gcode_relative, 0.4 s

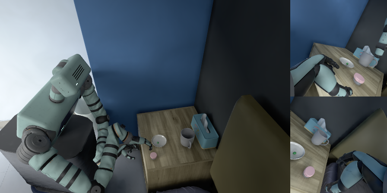R 580 1 639, 25 1 -97, 97 4 26, 58, tips 13 4 104, 20 74 105, 5 75 105. L 515 29 536, 94 -1 -34, -1 -100 0, 40, tips 13 -3 104, 13 -75 105, 5 -37 62. Base. Camera 719 -598 1546, -15 74 -65, 98 17 -3

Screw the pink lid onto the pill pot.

T1 G91 G1 X1.0 Y0.8 Z-0.8
T2 G91 G1 X0.8 Y-1.2 Z-1.6
